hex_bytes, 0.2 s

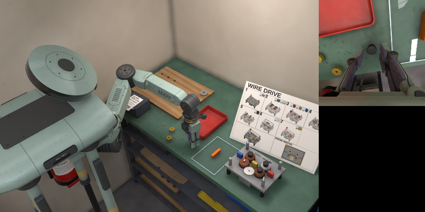R 27 1295 1187, 0 100 0, 51 0 -86, 37. Camera 1335, -7 66 75, 99 10 0

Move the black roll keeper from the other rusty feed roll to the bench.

85590D67D800800800B1F
